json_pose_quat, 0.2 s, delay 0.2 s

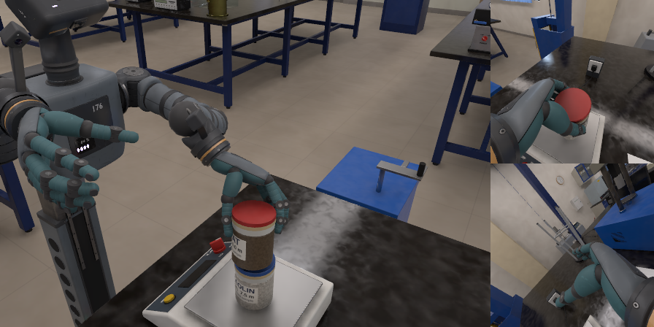R 530 -251 1359, 88 43 -20, 46 -88 9, 96, tips 15 -12 123, 21 106 124, 4 106 125, -13 107 122, -28 104 102. L 608 -57 1154, 40 -47 -79, -76 -65 0, 68, tips 15 -4 125, 21 -86 126, 4 -88 125, -13 -83 122, -27 -85 109. Camera 889 -500 1594, -48 71 -52, 83 56 0
{"right": {"position": [0.530, -0.251, 1.359], "rotation": [0.115, -0.747, -0.211, -0.620], "gripper": 0.096, "thumb": [0.015, -0.012, 0.123], "index": [0.021, 0.106, 0.124], "middle": [0.004, 0.106, 0.125], "ring": [-0.013, 0.107, 0.122], "little": [-0.028, 0.104, 0.102]}, "left": {"position": [0.608, -0.057, 1.154], "rotation": [0.137, 0.859, -0.394, 0.296], "gripper": 0.068, "thumb": [0.015, -0.004, 0.125], "index": [0.021, -0.086, 0.126], "middle": [0.004, -0.088, 0.125], "ring": [-0.013, -0.083, 0.122], "little": [-0.027, -0.085, 0.109]}}

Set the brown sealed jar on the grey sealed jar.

{"right": {"position": [0.530, -0.251, 1.360], "rotation": [0.115, -0.747, -0.212, -0.620]}, "left": {"position": [0.607, -0.057, 1.143], "gripper": 0.054, "thumb": [0.016, -0.006, 0.125], "index": [0.021, -0.085, 0.126]}}
